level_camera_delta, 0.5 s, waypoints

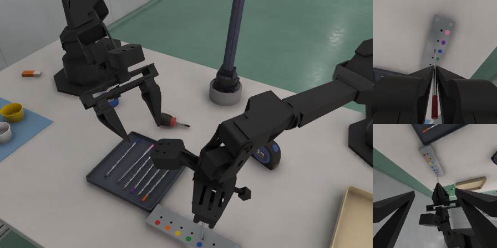R -83 426 470, 46 72 -53, 77 -2 64, 66. L 30 528 355, -20 98 5, -28 0 -96, 4. Camera 637, 0 66 75, 100 0 0

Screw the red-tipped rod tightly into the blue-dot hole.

R500500500500500500499 L501505500503561499515
